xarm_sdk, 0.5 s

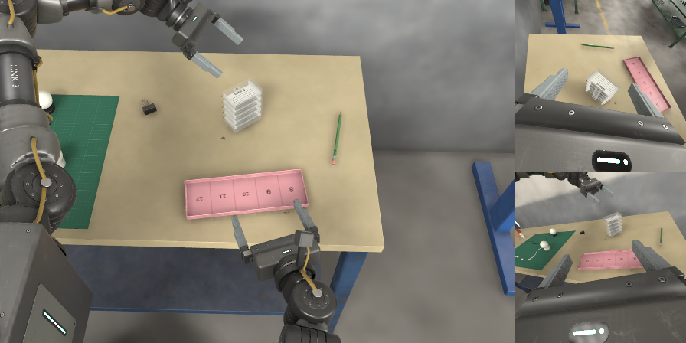R 439 314 192, -32 92 -21, 94 33 -1, 110. L 339 738 191, 77 -29 -56, -35 -94 0, 110. Camera 427 -140 1009, -1 56 -83, 100 2 0
right.set_servo_cartesian([438.7, 314.5, 192.3, -178.3, -78.0, 107.7])
right.set_gripper_position(850)
left.set_servo_cartesian([338.6, 737.5, 190.5, 179.7, -55.7, -20.0])
left.set_gripper_position(850)

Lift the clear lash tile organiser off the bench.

right.set_servo_cartesian([439.2, 376.2, 152.8, -177.0, -88.9, 96.6])
left.set_servo_cartesian([337.0, 754.5, 142.1, 179.6, -64.8, -51.8])
